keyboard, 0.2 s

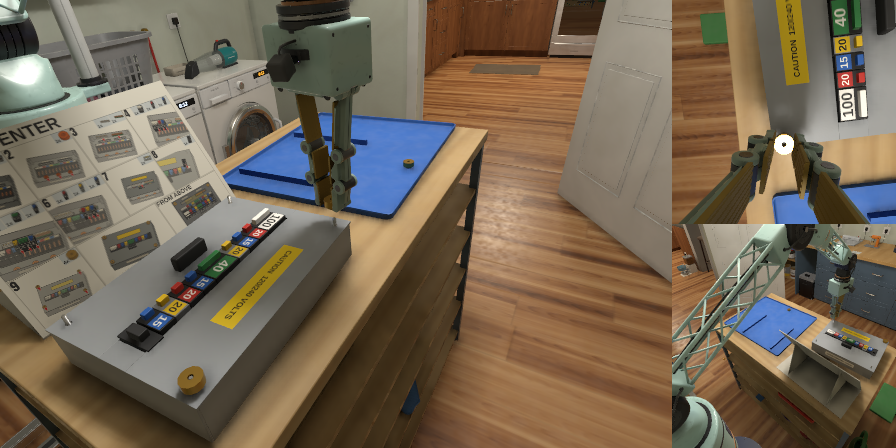R -32 296 542, 0 100 0, -74 0 67, 24. Base. Camera 1312, -5 55 83, 100 9 0

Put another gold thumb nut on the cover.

> d1 f11 x24
